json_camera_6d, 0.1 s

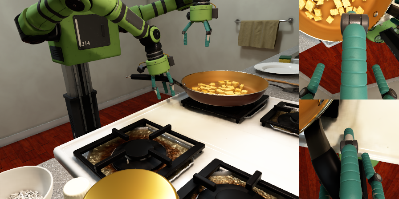R 65 -25 861, 28 90 33, -10 37 -92, 51. L 202 -218 866, 6 93 37, -72 29 -63, 102. Camera 350, -6 -93 -37
{"right": {"position": [0.065, -0.025, 0.861], "rotation": [0.953, -0.230, -0.196, -0.100, 0.371, -0.923], "gripper": 0.051}, "left": {"position": [0.202, -0.218, 0.866], "rotation": [0.690, 0.229, -0.687, -0.721, 0.294, -0.627], "gripper": 0.102}}

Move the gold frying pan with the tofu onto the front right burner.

{"right": {"position": [0.065, -0.025, 0.862], "rotation": [0.956, -0.222, -0.193, -0.100, 0.373, -0.923], "gripper": 0.011}, "left": {"position": [0.202, -0.219, 0.866], "rotation": [0.690, 0.229, -0.687, -0.721, 0.294, -0.627], "gripper": 0.102}}
